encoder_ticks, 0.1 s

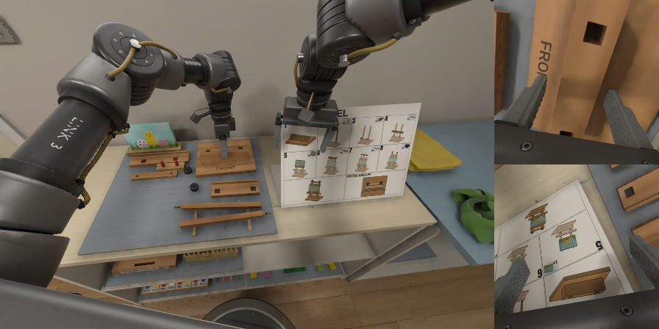R joints 138 -1 -138 96 -37 43 -172, 523 -67 976, 0 0 -100, 0 100 0, 110. L joints 107 5 -133 58 -66 45 69, 626 175 836, -17 -5 -98, 94 28 -18, 64. Torso joints 604. Camera 130 13 1300, 68 11 -73, 15 -99 0
3619,2033,479,3144,1631,2539,86,110,3261,2107,530,2710,1301,2560,2835,64,604

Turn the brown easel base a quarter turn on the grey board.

3619,2033,479,3144,1631,2539,86,110,3233,2112,558,2708,1285,2516,2824,64,605
